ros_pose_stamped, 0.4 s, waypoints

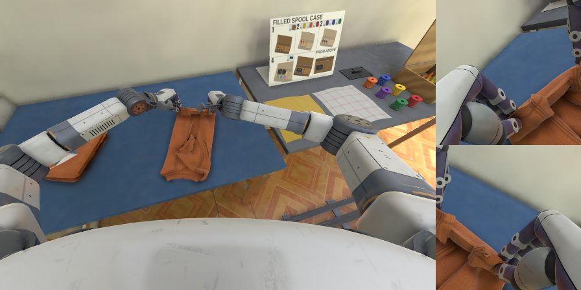R 629 36 72, 25 27 -93, 93 19 31, 0, tips 15 37 125, 21 51 126, 2 50 126, -13 46 122, -28 49 109. L 640 178 71, 21 -30 -93, -89 34 -31, 0, tips 16 -37 124, 21 -52 126, 5 -50 127, -12 -47 121, -28 -49 109. Base. Head 0 57. Camera 120 0 564, 54 0 -84, 0 -100 0
right_pose: {position: {x: 0.6288, y: 0.0361, z: 0.0722}, orientation: {x: 0.610, y: 0.770, z: 0.185, w: 0.016}}
right_gripper: {position: 0.0000}
right_thumb: {thumb_x: 0.0152, thumb_y: 0.0366, thumb_z: 0.1249}
right_index: {index_x: 0.0208, index_y: 0.0513, index_z: 0.1259}
right_middle: {middle_x: 0.0019, middle_y: 0.0500, middle_z: 0.1263}
right_ring: {ring_x: -0.0125, ring_y: 0.0464, ring_z: 0.1218}
right_little: {little_x: -0.0275, little_y: 0.0490, little_z: 0.1093}
left_pose: {position: {x: 0.6400, y: 0.1783, z: 0.0714}, orientation: {x: -0.544, y: 0.818, z: -0.186, w: 0.003}}
left_gripper: {position: 0.0000}
left_thumb: {thumb_x: 0.0160, thumb_y: -0.0374, thumb_z: 0.1244}
left_index: {index_x: 0.0209, index_y: -0.0520, index_z: 0.1261}
left_middle: {middle_x: 0.0045, middle_y: -0.0503, middle_z: 0.1270}
left_ring: {ring_x: -0.0124, ring_y: -0.0472, ring_z: 0.1212}
left_little: {little_x: -0.0280, little_y: -0.0492, little_z: 0.1095}
base: {forward: 0.0000, left: 0.0000, turn_left: 0.000}
head: {pan: 0.001, tilt: 0.998}

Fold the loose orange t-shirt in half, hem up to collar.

right_pose: {position: {x: 0.6282, y: 0.0362, z: 0.1063}, orientation: {x: 0.610, y: 0.770, z: 0.185, w: 0.016}}
right_thumb: {thumb_x: 0.0197, thumb_y: 0.0705, thumb_z: 0.1082}
right_index: {index_x: 0.0190, index_y: 0.0301, index_z: 0.1156}
right_middle: {middle_x: 0.0047, middle_y: 0.0393, middle_z: 0.1206}
right_ring: {ring_x: -0.0125, ring_y: 0.0471, ring_z: 0.1218}
right_little: {little_x: -0.0277, little_y: 0.0493, little_z: 0.1093}
left_pose: {position: {x: 0.6396, y: 0.1781, z: 0.1059}, orientation: {x: -0.544, y: 0.818, z: -0.186, w: 0.003}}
left_thumb: {thumb_x: 0.0197, thumb_y: -0.0704, thumb_z: 0.1079}
left_index: {index_x: 0.0190, index_y: -0.0300, index_z: 0.1159}
left_middle: {middle_x: 0.0054, middle_y: -0.0380, middle_z: 0.1204}
base: {forward: 0.0000, left: -0.0002, turn_left: 0.000}
